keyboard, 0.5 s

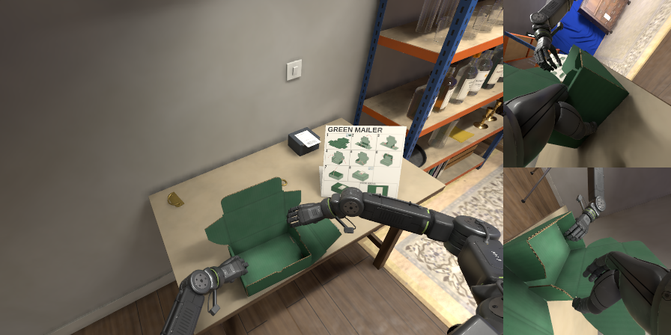R 101 766 536, -34 85 41, -92 -21 -33, 39, tips 13 13 104, 18 65 105, 3 65 105, -10 65 102, -24 67 91. L -105 871 413, 10 92 37, -87 27 -43, 8, tips 12 -28 104, 17 -47 105, 3 -50 104, -11 -50 103, -24 -55 92. Base. Camera 1672, -5 68 73, 100 8 0

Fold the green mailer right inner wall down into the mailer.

L> d2 f10 x8 ring 0 -1 0
